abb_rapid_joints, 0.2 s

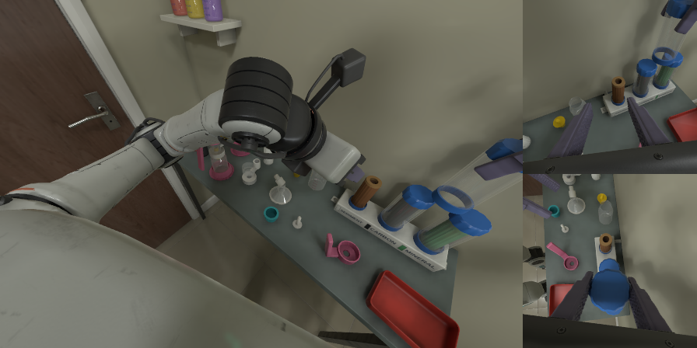R joints 119 57 -94 97 -66 89 -15, 481 -237 309, 18 29 -94, 85 -53 0, 58. L joints 68 23 -55 133 -131 96 56, 434 -18 255, 59 -45 -67, -56 -82 6, 60. Torso joints 390. Base. Camera 142 32 507, 61 27 -75, 40 -92 0
T_ROB_R: MoveAbsJ [118.9,56.9,-93.9,97.2,-66.0,88.7,-14.7], vmax, fine, tool0;
T_ROB_R: g_MoveTo 57.7;
T_ROB_L: MoveAbsJ [68.3,23.4,-55.1,133.1,-131.0,96.1,56.3], vmax, fine, tool0;
T_ROB_L: g_MoveTo 59.7;
Set_torso [390.4];
Set_base [0.0,0.0,0.0];

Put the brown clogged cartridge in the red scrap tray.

T_ROB_R: MoveAbsJ [118.9,56.9,-93.9,97.1,-66.0,88.7,-14.6], vmax, fine, tool0;
T_ROB_R: g_MoveTo 47.9;
T_ROB_L: MoveAbsJ [68.4,16.2,-63.4,126.3,-139.4,96.0,57.9], vmax, fine, tool0;
Set_base [-0.1,0.0,0.0];
